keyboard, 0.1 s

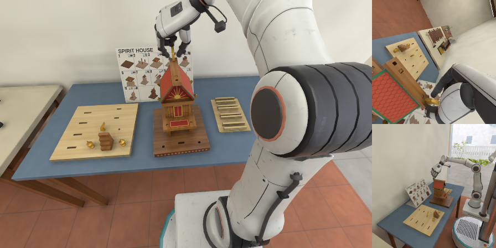R -52 286 596, -7 90 42, -99 -1 -14, 12, tips 21 43 177, 21 90 178, 9 62 105, -14 58 92, -30 55 84. Base. Head -4 51. Camera 615, 0 78 63, 100 0 0

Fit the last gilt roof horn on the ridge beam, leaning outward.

> d1 r8 s4 z4 thumb 1 -2 0 index 0 1 0 ring 0 0 1
